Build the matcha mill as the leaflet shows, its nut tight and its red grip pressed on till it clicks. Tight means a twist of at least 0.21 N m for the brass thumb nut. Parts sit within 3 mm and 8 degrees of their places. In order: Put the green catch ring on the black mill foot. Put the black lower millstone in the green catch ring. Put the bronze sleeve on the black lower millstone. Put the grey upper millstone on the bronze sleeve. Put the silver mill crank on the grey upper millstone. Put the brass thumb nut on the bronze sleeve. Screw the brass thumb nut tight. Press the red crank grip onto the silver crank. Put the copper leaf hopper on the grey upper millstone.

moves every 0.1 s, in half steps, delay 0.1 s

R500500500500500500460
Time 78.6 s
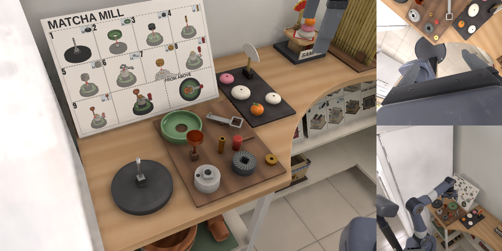C545 R553565369500600500513500599110e602507301

R494504500500500500460
R482514502500502500460
R462530507500502500460
R440546510500504500460
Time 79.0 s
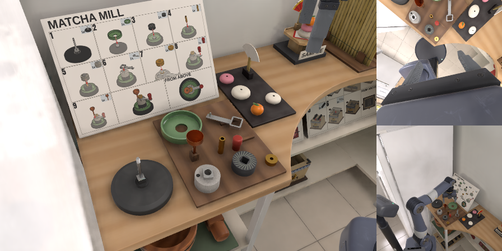C545 R550567370500600500514500599086e601507302

R422560512500506500460
R410570516500506500460
R404578516500506500461
R404580516501506502500
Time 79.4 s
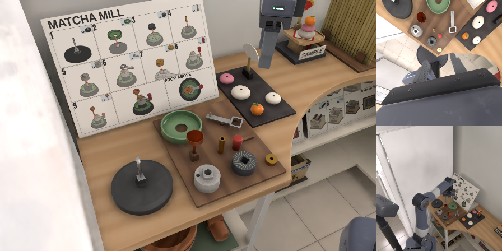C545 R533581372501600500518500598050e592509312

R404580516501508502500
R404580516501508502500
R406582515501506502500
R410586514501506502500
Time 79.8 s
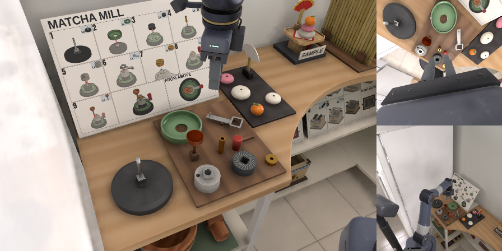C545 R511599376501600500523500597024e575516323

R420582513501506502500
R434576512501504502500
R455564509
R476544504501502502500
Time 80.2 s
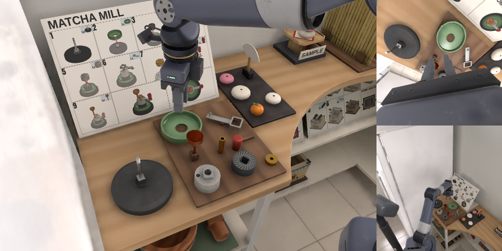C545 R495617378501600500527500596024e559527332

R492522501
hold
hold
hold
hold
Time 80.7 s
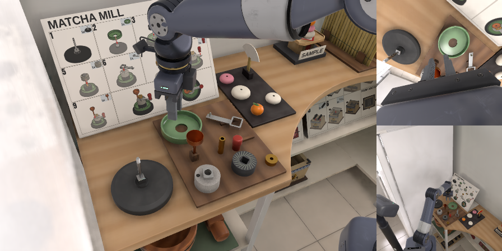C545 R492621378500600500527500596024e555530333

hold
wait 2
R502510499
R502524499
R500546500
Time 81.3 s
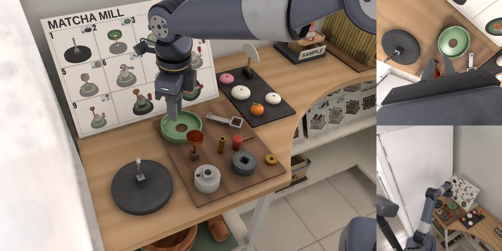C545 R493623378500600500527500596024e555530334

R499564503
R500572500
R502566499
R502554499
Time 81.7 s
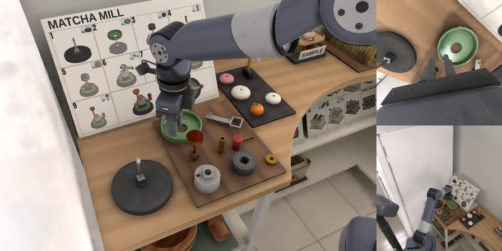C545 R492637379500600500527500596024e551535336

R502542499
R504528499
R502516499
R502506499
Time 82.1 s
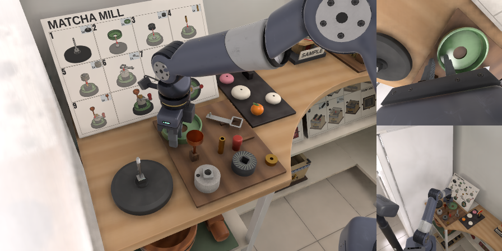C545 R492646379500600500527500596024e548539338

hold
hold
R500498500500500500476
hold
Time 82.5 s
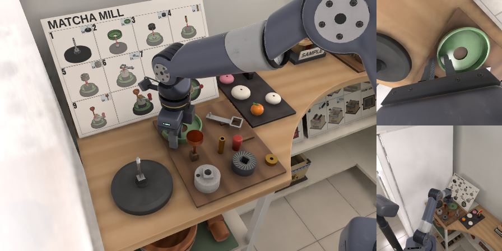C545 R492646379500600500527500596023e548539339

hold
hold
hold
hold
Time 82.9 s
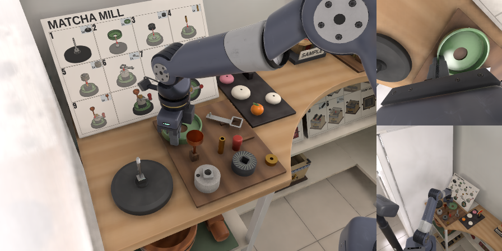C545 R492646379500600500527500596005e548539339

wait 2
R502484499
R502468499
R501440496
R496418489
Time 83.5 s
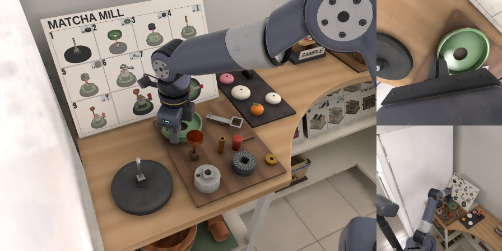C545 R492643379500600500527500596004e549538338

R488406472500496500500
R483408457500492500500
R475418441502490499500
R471432428502490499500
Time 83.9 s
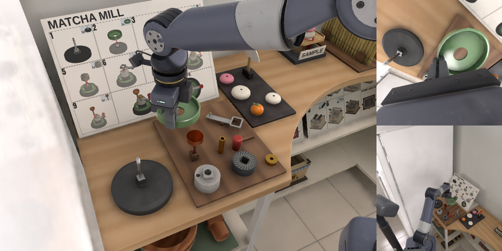C545 R490624373500600500525500597004e554530331

R465446417500490500500
R463458411500490500500
R462466407500490500500
R462476407500490500500
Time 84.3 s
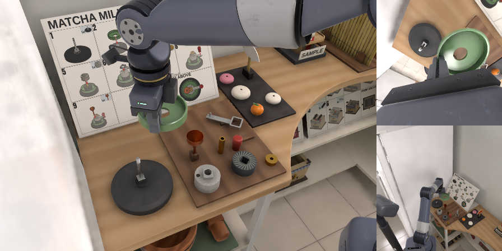C545 R482612355500600501517499599004e554526321

R464494413498490501500
R470512424498492501500
R482522453
R495524480
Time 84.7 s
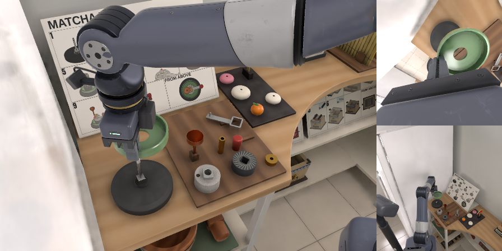C545 R474611336500600500510500599004e551526314

R501516496500500500500
hold
hold
R503496501
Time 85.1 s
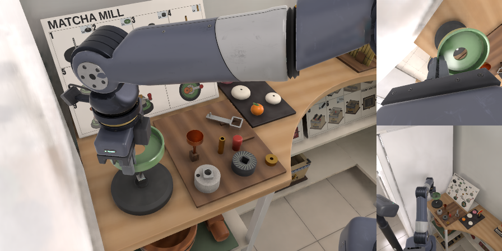C545 R473615333500600500510500600004e549527313

R503498501
R501508502
R501522502
R501542502
R503558501502500499500
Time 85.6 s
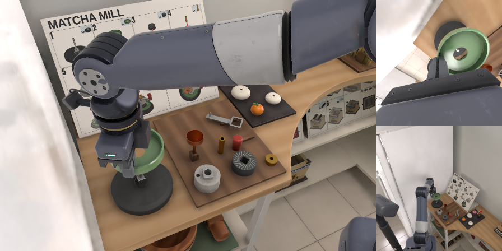C545 R473618333500600500510500600004e549528313

R503564501
R502562499
R502556499
R504550501
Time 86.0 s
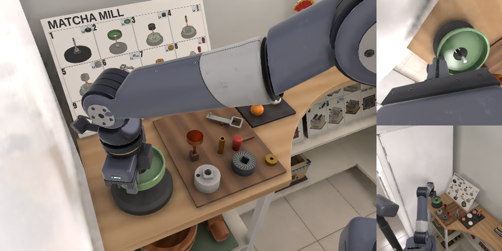C545 R473633334501600500510500600004e544532314

R503534501
R502520499
R502508499
hold
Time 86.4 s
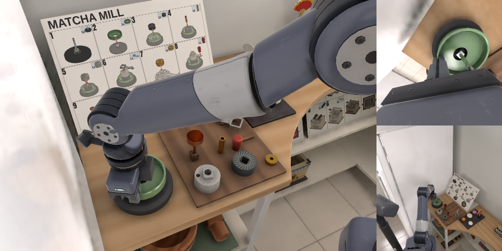C545 R473640334501600500510500600004e541535315

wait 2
R503498501
R503502501
R502504499
R502504499
R502502499
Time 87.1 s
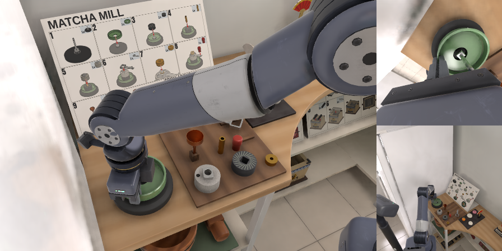C545 R473641334501600500510500600004e540536315

R503502501
hold
R503500501
R502502499
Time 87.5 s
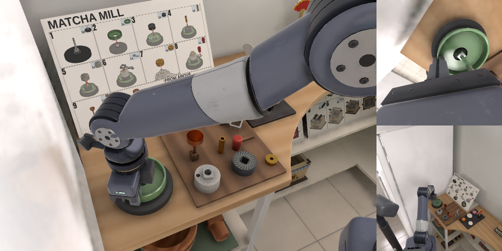C545 R473642334501600500510500600004e540536316

R502504499
hold
hold
hold
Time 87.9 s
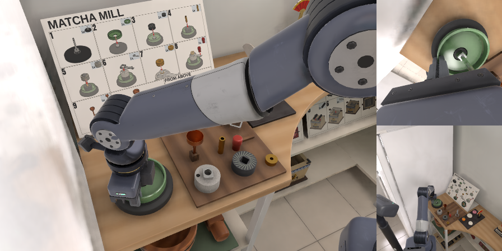C545 R473643334501600500510500600004e540537316

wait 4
R503498501500500500512
hold
R502496499
hold
hold
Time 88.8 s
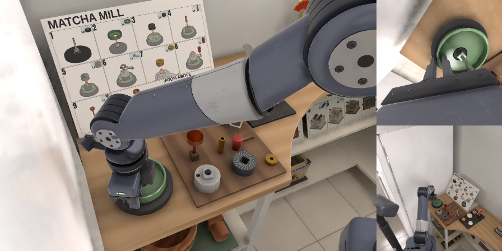C545 R473643334501600500510500600016e540536316

hold
R503486501
R503470501
R503446501
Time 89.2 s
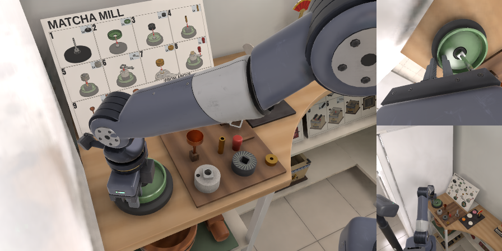C545 R473641334501600500510500600016e540536315

R505428502
R527416512500502500500
R555422524499506498540
R582442535499514498540
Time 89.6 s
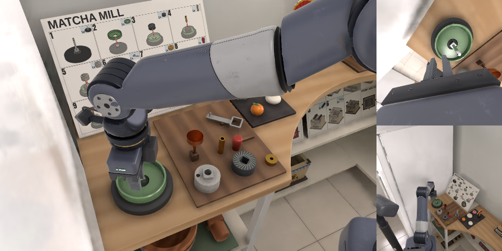C545 R477625335501600500511500599016e547529314

R599468542500522500540
R607484546500530500540
R609494545500536500539
R607502546500538500500
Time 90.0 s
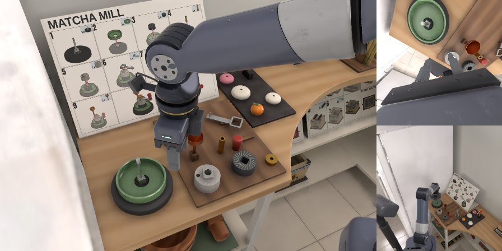C545 R498619345500600500530500596050e563519316

R607506546500536500500
R607512546500536500500
R602520545502536499500
R587530538502530499500
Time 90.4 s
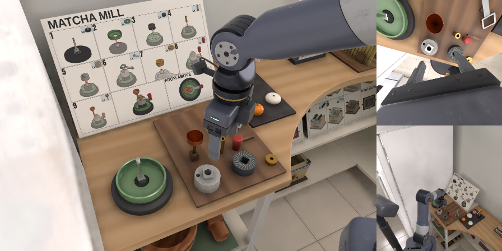C545 R521621356499600500555501583075e576514317

R567538528499524498500
R539536516499514498500
R517528507
R505514502502500499500
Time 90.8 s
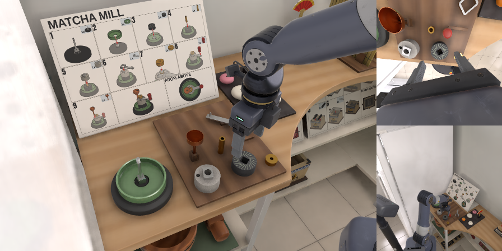C545 R534629361500600499567500574075e580513320

hold
hold
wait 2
R499500498
hold
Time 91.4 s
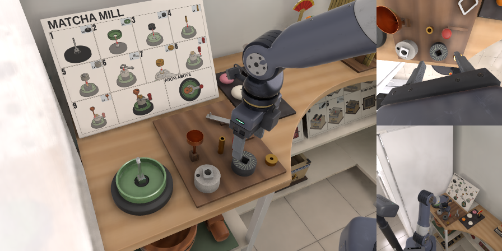C545 R534630361500600500567500574075e579514320

R500500500
hold
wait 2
R501512497
R501526497
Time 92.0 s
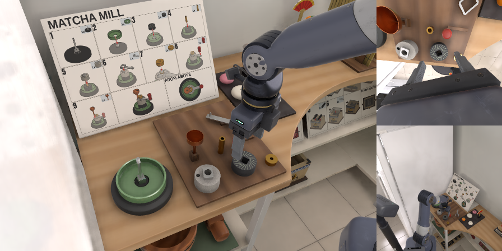C545 R534630361500600500567500574075e579514321

R499542498
R501554497
R502554499
R502544499
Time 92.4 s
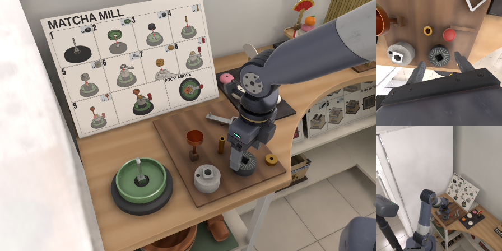C545 R534640361500600500567500574075e574516325

R502528499
R502516499
R500508500
hold
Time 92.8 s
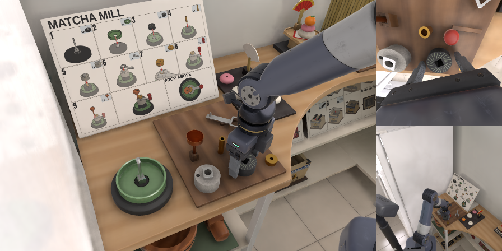C545 R534646361500600500567500574075e571519328

hold
R502498499500500500470
hold
hold
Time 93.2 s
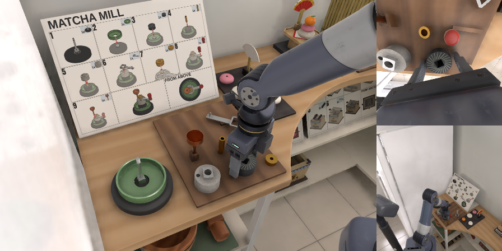C545 R534646361500600500567500574065e570519328

hold
hold
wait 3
R500486500
R500470500
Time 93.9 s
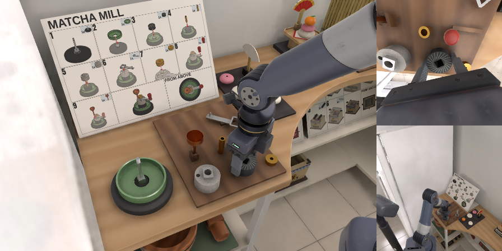C545 R534646361500600500567500574057e570519328

R493442498500498500500
R482420498500494500500
R459404491500482500500
R433404485500468500500
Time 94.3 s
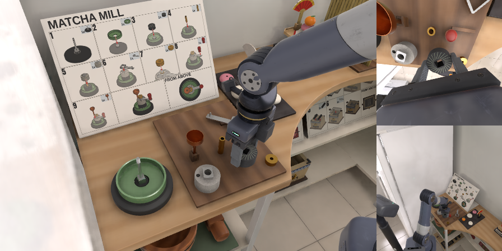C545 R532635360500600500565500576057e576515323

R411418480500454500500
R395434477498444501500
R386450476498440501500
R380462476500440500500
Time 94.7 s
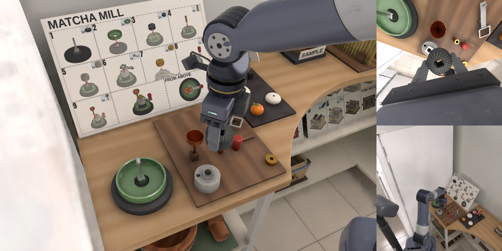C545 R513616356500600500537500593057e574515317

R376472473500442500500
R381484473498444501500
R397500476499450503500
R418516482501462502500
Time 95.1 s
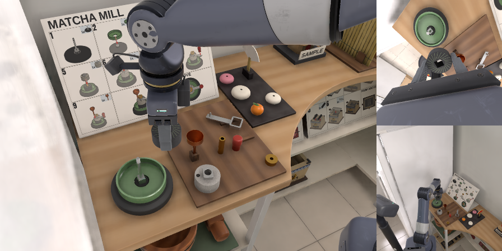C545 R486610350501600500492500600057e558522318

R450524490501478502500
R482524496
R498512501
R503502501500500500500
